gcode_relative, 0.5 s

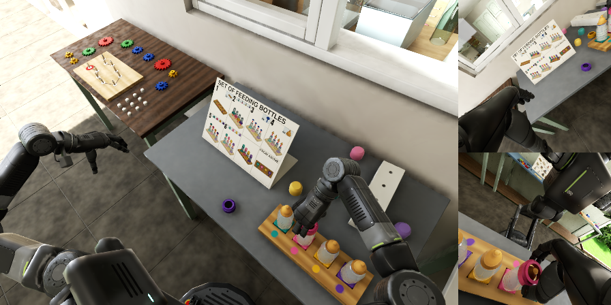R 429 -215 164, 0 0 -100, -90 43 0, 45, tips 16 10 124, 24 70 125, 6 70 125, -10 43 56, -22 42 51. L 330 434 293, 0 -1 -100, -94 34 0, 96, tips 15 12 123, 21 -106 124, 4 -106 125, -13 -107 122, -28 -104 102. Base. Camera 97 -199 974, 49 33 -81, 45 -89 -10

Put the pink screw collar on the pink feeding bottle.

T1 G91 G1 X-0.4 Y-0.2 Z-9.0 A0.0 B0.0 C0.0 S30.0
